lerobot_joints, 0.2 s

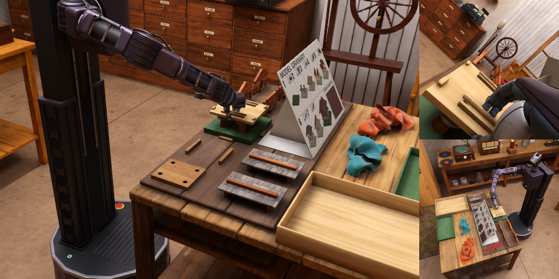R joints 86 22 -122 76 -8 25 84, 522 46 101, 5 30 -95, 8 95 30, 32, tips 13 16 104, 20 60 105, 5 61 105, -9 35 47, -18 35 43. Torso joints 750. Base. Camera 977 -1270 778, -33 81 -49, 92 39 3
{"j1.pos": 86.1, "j2.pos": 22.1, "j3.pos": -122.4, "j4.pos": 75.8, "j5.pos": -8.1, "j6.pos": 25.2, "j7.pos": 83.7, "grip.pos": 40, "thumb_x.pos": 13.4, "thumb_y.pos": 15.7, "thumb_z.pos": 104.5, "index_x.pos": 20.2, "index_y.pos": 60.2, "index_z.pos": 105.3, "middle_x.pos": 5.3, "middle_y.pos": 60.6, "middle_z.pos": 105.1, "ring_x.pos": -8.8, "ring_y.pos": 35.1, "ring_z.pos": 47.0, "little_x.pos": -18.5, "little_y.pos": 35.0, "little_z.pos": 42.8, "t1.pos": 750.1, "forward.pos": 0.0, "left.pos": 0.0, "turn_left.pos": 0.0}

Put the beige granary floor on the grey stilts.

{"j1.pos": 85.2, "j2.pos": 21.9, "j3.pos": -122.1, "j4.pos": 74.8, "j5.pos": -8.0, "j6.pos": 25.7, "j7.pos": 83.4, "grip.pos": 21, "thumb_x.pos": 15.5, "thumb_y.pos": 36.8, "thumb_z.pos": 99.4, "index_x.pos": 18.8, "index_y.pos": 48.2, "index_z.pos": 102.4, "middle_x.pos": 5.3, "middle_y.pos": 51.5, "middle_z.pos": 102.5, "ring_x.pos": -9.0, "ring_y.pos": 35.2, "ring_z.pos": 46.7, "little_x.pos": -18.1, "little_y.pos": 35.0, "little_z.pos": 42.9, "t1.pos": 750.1, "forward.pos": 0.0, "left.pos": 0.0, "turn_left.pos": 0.0}
